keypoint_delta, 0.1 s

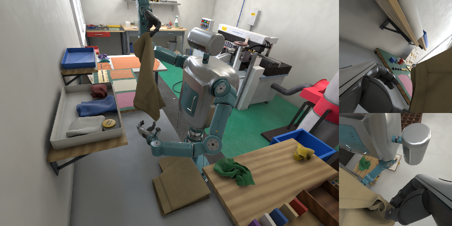R -91 190 986, -20 56 -81, 97 3 -22, 0, tips 16 36 125, 21 50 126, 4 51 126. L -85 664 778, 18 6 98, 98 -14 -17, 59, tips 15 -10 125, 21 -84 125, 4 -84 125. Base. Camera 860, 4 59 80, 100 -7 0

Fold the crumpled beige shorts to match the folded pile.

R500500500500499500500499500t504536482i498476488m501488493 L487526520524494488519502503t500500500i500500500m500499500 B500500500
